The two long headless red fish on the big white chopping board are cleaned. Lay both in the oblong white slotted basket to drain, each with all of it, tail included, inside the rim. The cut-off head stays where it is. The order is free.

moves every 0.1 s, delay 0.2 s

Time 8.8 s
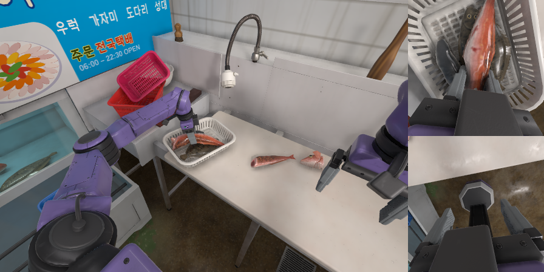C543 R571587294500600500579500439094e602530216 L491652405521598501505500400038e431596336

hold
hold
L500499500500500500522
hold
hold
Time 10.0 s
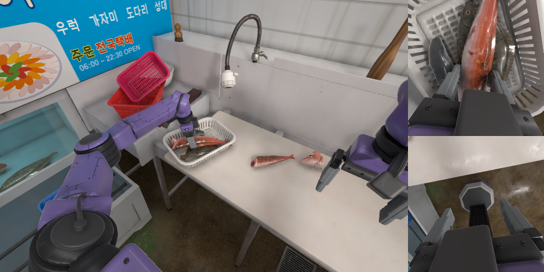C543 R571587294500600500579500439094e602530216 L490654405521598501505500400060e431597336

L526455489500498499500
L544473484500497499503
L558491481500497499500
L563500480500496499500
L564505480500496498500
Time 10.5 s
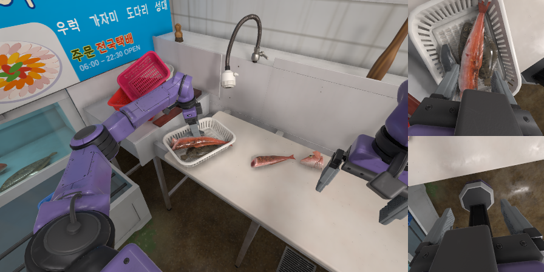C543 R571587294500600500579500439094e602530216 L497635402522598502507500400064e432591338

L563506479500496498504e536512506
L563506480500496498500
L563506480500496498500
L564506480501496498500
L564506480501496498504
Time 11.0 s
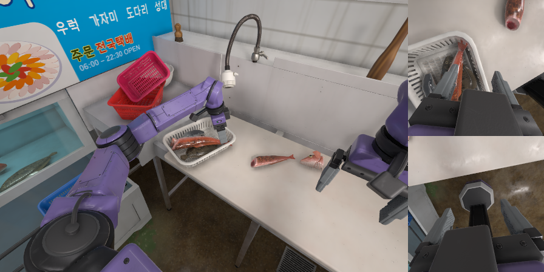C543 R571587294500600500579500439094e602530216 L524636394523597503513500401068e446595341

L564506479501496498500
L562505480501496498500
L558505481501496498500
L550504484501497498500
L533503489
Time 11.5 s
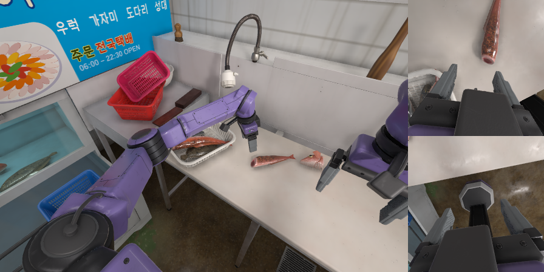C543 R571587294500600500579500439094e601530216 L551638385525597505519500402072e466597340

hold
hold
hold
hold
L505514502499498501500
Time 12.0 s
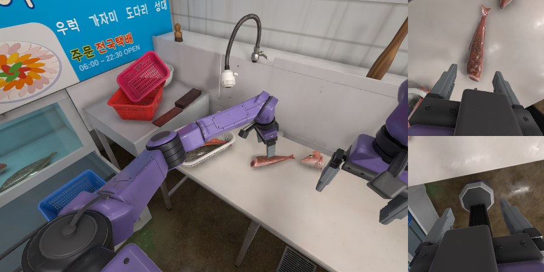C543 R571587294500600500579500439094e601530216 L565640380527596506521500402072e476597338

L509529504499497502500
L512541505499497503500
L512542505500497502500
L510538503500498501500
L506531502
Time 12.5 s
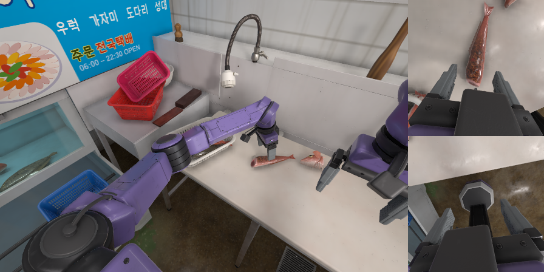C543 R571587294500600500579500439094e601530216 L567647381525597506524500403072e481599336

L503523501
L501515501
hold
hold
hold
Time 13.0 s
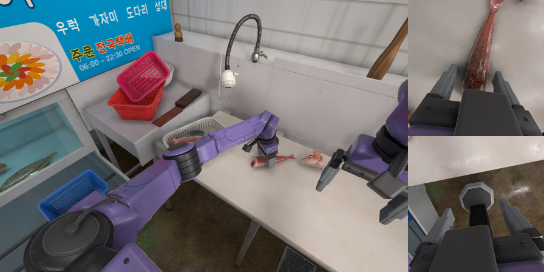C543 R571587294500600500579500439094e601530216 L570660382524597506525500403072e488602332

L500500500500500500460
L500500500500500500460
L500500500500500500464
hold
hold
